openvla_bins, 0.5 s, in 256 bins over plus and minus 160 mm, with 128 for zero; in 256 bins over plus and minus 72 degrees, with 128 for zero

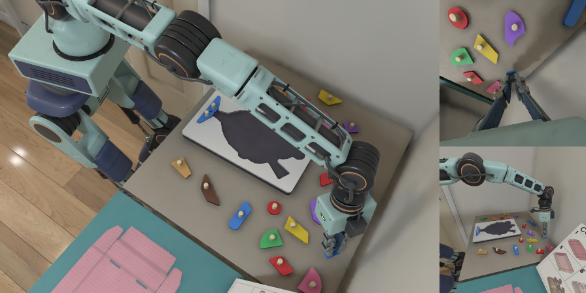R 255 224 829, 8 68 73, 94 -30 17, 10. Base. Camera 1634, 0 -52 -86

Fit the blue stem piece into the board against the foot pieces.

90 70 144 128 122 118 10 128 128 128
